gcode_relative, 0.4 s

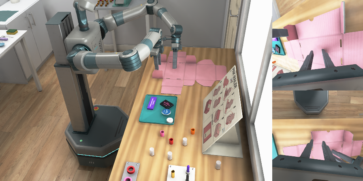R 547 -30 91, 2 15 -99, 18 97 15, 40. L 652 65 25, 0 -46 -89, 2 89 -46, 38. Base. Camera 787 -1622 1104, -20 77 -60, 98 19 -8

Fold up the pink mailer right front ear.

T1 G91 G1 X-33.5 Y-12.4 Z1.1 A-3.6 B2.1 C-36.6 S39.7
T2 G91 G1 X0.0 Y0.0 Z0.0 A0.0 B0.0 C0.0 S40.3
